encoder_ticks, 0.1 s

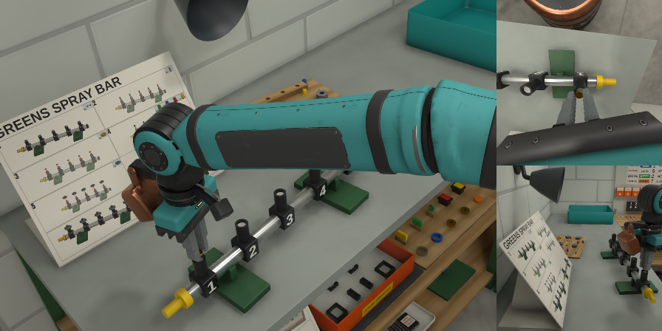R joints -33 -8 113 0 75 1, 490 274 131, 0 0 -100, -53 85 0, 15. Base. Camera -133 447 782, 72 -33 -61, -49 -87 -10
1677,1962,3329,2047,2902,2058,15,0,0,2048

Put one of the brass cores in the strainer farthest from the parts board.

1675,1963,3332,2050,2899,2059,13,0,0,2048
